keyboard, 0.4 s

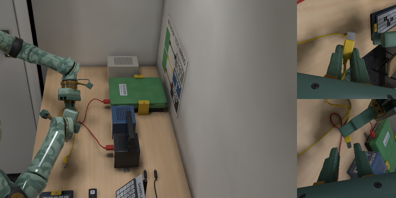R -222 905 923, -2 62 79, 24 -76 60, 26. L -239 937 978, 11 72 -69, -30 -64 -71, 14. Base. Camera 1064, 5 64 77, 100 -8 0

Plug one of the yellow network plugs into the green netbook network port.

R> a1 r9 s29 k3 e5 j4 L> d19 w65 i10 q7 l1 x14
